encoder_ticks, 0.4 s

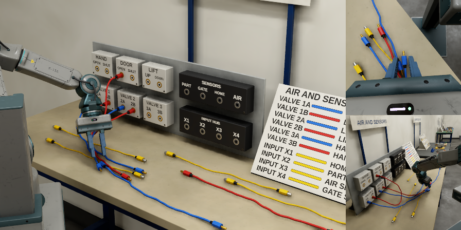R joints -19 58 -73 118 32 64 101, 313 -256 56, -50 -6 -86, -10 99 -1, 24. Torso joints 474. Base. Camera -1398 -139 847, 91 -19 -36, -21 -98 -1
1830,2705,1212,3395,2417,2774,3202,24,474,0,0,2048

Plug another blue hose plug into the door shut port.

1837,2704,1216,3412,2421,2754,3190,12,474,0,0,2048
